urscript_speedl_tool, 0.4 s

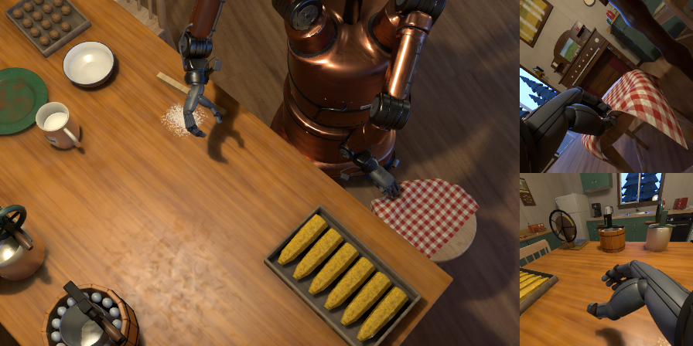R -152 1440 741, 57 58 -59, -72 1 -69, 44, tips 12 11 104, 18 68 106, 4 68 106, -11 69 102. L 406 1942 735, 36 88 -31, -66 48 58, 0, tips 13 -35 103, 17 -47 105, 4 -48 104, -10 -46 101. Camera 2418, -1 92 39, 100 1 0

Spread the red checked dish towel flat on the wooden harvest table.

speedl(in_tool([0.013, 0.000, -0.009, 0.00, 0.00, 0.00]), a=5) # right
rq_move(115) # right
set_thumb([0.000, 0.000, 0.000]) # right
set_index([0.000, 0.000, 0.000]) # right
set_middle([0.000, 0.000, 0.000]) # right
set_ring([0.000, 0.000, 0.000]) # right
speedl(in_tool([0.000, -0.008, -0.015, 0.00, 0.00, 0.00]), a=5) # left
rq_move(255) # left
set_thumb([0.000, 0.000, 0.000]) # left
set_index([0.000, 0.000, 0.000]) # left
set_middle([0.000, 0.000, 0.000]) # left
set_ring([0.000, 0.000, 0.000]) # left
